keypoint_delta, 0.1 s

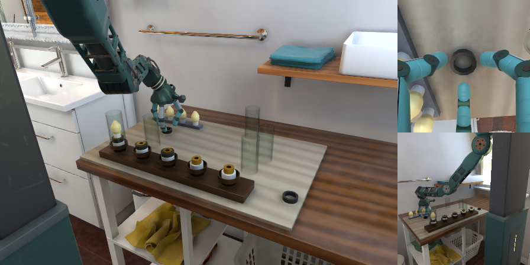R -144 484 1065, 0 100 0, -92 0 -38, 49, tips 0 -33 152, 28 16 152, -28 16 152. Base. Camera 528, -2 44 90, 100 4 0

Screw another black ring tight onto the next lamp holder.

R500513500490500497511500506t500504500i495497499m505497499 B500500500
